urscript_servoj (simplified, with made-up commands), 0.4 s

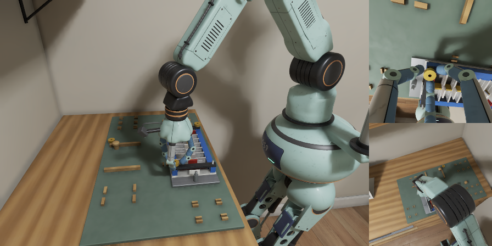R joints -16 31 108 -6 35 131, 458 125 927, 2 -3 -100, -34 -94 2, 28, tips 0 -22 146, 19 11 146, -19 11 146. Torso joints 308. Base. Camera 524 690 1353, -14 -87 -47, -99 15 2
servoj([-0.2802, 0.5417, 1.8851, -0.1042, 0.6173, 2.2861])
rq_move(204)
set_thumb([0.000, -0.022, 0.146])
set_index([0.019, 0.011, 0.146])
set_middle([-0.019, 0.011, 0.146])
set_torso([0.308])
set_base([0.000, 0.000, 0.0000])

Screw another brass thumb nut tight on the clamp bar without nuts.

servoj([-0.2790, 0.5425, 1.8835, -0.0993, 0.6199, 1.3769])
rq_move(203)
set_middle([-0.020, 0.012, 0.146])
